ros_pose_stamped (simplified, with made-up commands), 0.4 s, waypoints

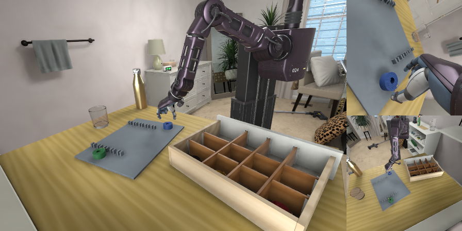R -81 -594 63, -24 19 -95, -60 -80 -1, 39, tips 13 4 105, 12 75 106, 5 37 62, -8 34 55, -18 33 50. Base. Camera 631 -861 391, -85 36 -39, 41 91 -7
pose: {position: {x: -0.0812, y: -0.5943, z: 0.0632}, orientation: {x: -0.938, y: 0.310, z: 0.147, w: 0.053}}
gripper: {position: 0.0394}
thumb: {thumb_x: 0.0126, thumb_y: 0.0038, thumb_z: 0.1045}
index: {index_x: 0.0124, index_y: 0.0748, index_z: 0.1056}
middle: {middle_x: 0.0052, middle_y: 0.0368, middle_z: 0.0620}
ring: {ring_x: -0.0085, ring_y: 0.0336, ring_z: 0.0554}
little: {little_x: -0.0180, little_y: 0.0329, little_z: 0.0498}
base: {forward: 0.0000, left: 0.0000, turn_left: 0.000}

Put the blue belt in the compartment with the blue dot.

pose: {position: {x: -0.0808, y: -0.5941, z: 0.0578}, orientation: {x: -0.938, y: 0.309, z: 0.148, w: 0.052}}
gripper: {position: 0.0397}
thumb: {thumb_x: 0.0127, thumb_y: 0.0031, thumb_z: 0.1046}
index: {index_x: 0.0123, index_y: 0.0747, index_z: 0.1056}
middle: {middle_x: 0.0052, middle_y: 0.0369, middle_z: 0.0620}
ring: {ring_x: -0.0085, ring_y: 0.0337, ring_z: 0.0555}
little: {little_x: -0.0174, little_y: 0.0330, little_z: 0.0491}
base: {forward: 0.0004, left: 0.0004, turn_left: 0.000}
